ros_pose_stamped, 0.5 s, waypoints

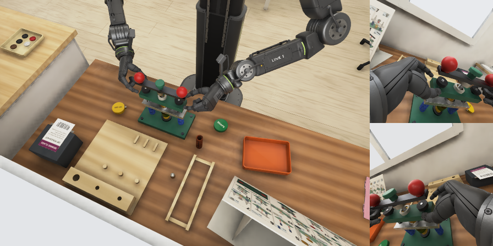R 466 -90 170, 19 88 -44, 98 -21 1, 24, tips 12 14 104, 12 65 105, 5 36 62, -8 34 55, -18 33 50. L 462 83 167, 26 -88 -41, -96 -28 -1, 20, tips 13 -17 105, 13 -63 106, 5 -36 62, -8 -34 56, -18 -33 50. Base. Camera 850 268 798, -43 -22 -87, -41 91 -3
right_pose: {position: {x: 0.4658, y: -0.0904, z: 0.1695}, orientation: {x: -0.659, y: -0.536, z: -0.413, w: 0.328}}
right_gripper: {position: 0.0236}
right_thumb: {thumb_x: 0.0122, thumb_y: 0.0143, thumb_z: 0.1041}
right_index: {index_x: 0.0124, index_y: 0.0646, index_z: 0.1050}
right_middle: {middle_x: 0.0052, middle_y: 0.0364, middle_z: 0.0623}
right_ring: {ring_x: -0.0085, ring_y: 0.0339, ring_z: 0.0552}
right_little: {little_x: -0.0182, little_y: 0.0327, little_z: 0.0504}
left_pose: {position: {x: 0.4615, y: 0.0830, z: 0.1674}, orientation: {x: 0.670, y: -0.506, z: 0.435, w: 0.324}}
left_gripper: {position: 0.0199}
left_thumb: {thumb_x: 0.0128, thumb_y: -0.0169, thumb_z: 0.1046}
left_index: {index_x: 0.0130, index_y: -0.0625, index_z: 0.1056}
left_middle: {middle_x: 0.0054, middle_y: -0.0363, middle_z: 0.0622}
left_ring: {ring_x: -0.0083, ring_y: -0.0337, ring_z: 0.0559}
left_little: {little_x: -0.0183, little_y: -0.0326, little_z: 0.0504}
base: {forward: 0.0000, left: 0.0000, turn_left: 0.000}

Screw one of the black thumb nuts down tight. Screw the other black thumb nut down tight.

right_pose: {position: {x: 0.4701, y: -0.0721, z: 0.1700}, orientation: {x: -0.638, y: -0.616, z: -0.333, w: 0.321}}
right_gripper: {position: 0.0242}
right_thumb: {thumb_x: 0.0123, thumb_y: 0.0136, thumb_z: 0.1041}
right_index: {index_x: 0.0124, index_y: 0.0651, index_z: 0.1050}
right_middle: {middle_x: 0.0052, middle_y: 0.0364, middle_z: 0.0624}
right_ring: {ring_x: -0.0085, ring_y: 0.0339, ring_z: 0.0551}
right_little: {little_x: -0.0180, little_y: 0.0327, little_z: 0.0504}
left_pose: {position: {x: 0.4619, y: 0.0828, z: 0.1672}, orientation: {x: 0.670, y: -0.506, z: 0.435, w: 0.324}}
left_gripper: {position: 0.0203}
left_thumb: {thumb_x: 0.0129, thumb_y: -0.0167, thumb_z: 0.1046}
left_index: {index_x: 0.0131, index_y: -0.0624, index_z: 0.1056}
left_middle: {middle_x: 0.0046, middle_y: -0.0363, middle_z: 0.0620}
left_ring: {ring_x: -0.0084, ring_y: -0.0337, ring_z: 0.0563}
left_little: {little_x: -0.0181, little_y: -0.0326, little_z: 0.0505}
base: {forward: -0.0001, left: 0.0000, turn_left: 0.000}
